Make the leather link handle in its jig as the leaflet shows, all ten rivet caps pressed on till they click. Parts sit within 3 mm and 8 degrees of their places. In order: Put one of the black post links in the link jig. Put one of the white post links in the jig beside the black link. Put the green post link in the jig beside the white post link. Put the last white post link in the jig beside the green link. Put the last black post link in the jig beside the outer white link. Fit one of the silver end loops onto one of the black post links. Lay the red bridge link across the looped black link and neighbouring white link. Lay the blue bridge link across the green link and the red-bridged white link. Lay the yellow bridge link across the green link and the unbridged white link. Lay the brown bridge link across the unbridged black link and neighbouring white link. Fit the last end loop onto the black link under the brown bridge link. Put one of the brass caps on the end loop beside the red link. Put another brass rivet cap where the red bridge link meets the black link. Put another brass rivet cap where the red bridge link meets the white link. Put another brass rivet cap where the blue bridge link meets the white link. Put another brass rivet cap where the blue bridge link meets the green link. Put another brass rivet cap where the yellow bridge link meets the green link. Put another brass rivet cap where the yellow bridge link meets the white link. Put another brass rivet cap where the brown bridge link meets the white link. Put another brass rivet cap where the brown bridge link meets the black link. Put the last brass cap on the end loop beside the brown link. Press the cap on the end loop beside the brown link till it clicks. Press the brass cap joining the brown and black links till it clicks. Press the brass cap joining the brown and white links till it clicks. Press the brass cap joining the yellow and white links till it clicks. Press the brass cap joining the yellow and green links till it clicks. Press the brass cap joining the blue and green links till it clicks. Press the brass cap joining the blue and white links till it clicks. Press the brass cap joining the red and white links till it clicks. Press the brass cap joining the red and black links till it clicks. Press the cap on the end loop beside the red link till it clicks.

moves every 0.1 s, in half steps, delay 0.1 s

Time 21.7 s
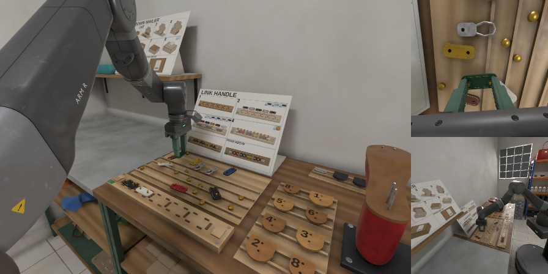C520 R472584425501600501464501407038e451472351

R483492399499434496500
R483494399499434496500
R485498400499434496500
R485500400497434495500
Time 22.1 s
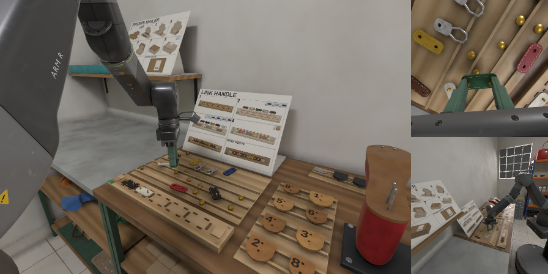C520 R469583406504600502507502400038e450461342

R485502400497434495500
R483502399497434495500
R485506400498434493500
R486510404498436493500
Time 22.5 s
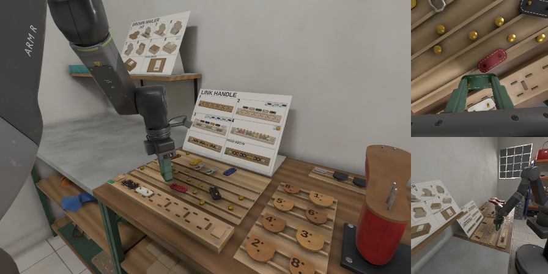C520 R466584385506600503553499416038e447452331

R489520419495446495500
R490526440497458497500
R495520468498476500500
hold
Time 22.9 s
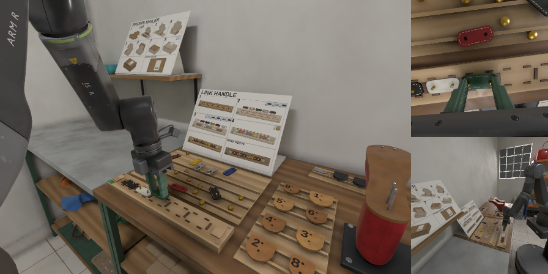C520 R464588369508600504580496441038e445448326

hold
hold
hold
R499508498500500498500
R499514498
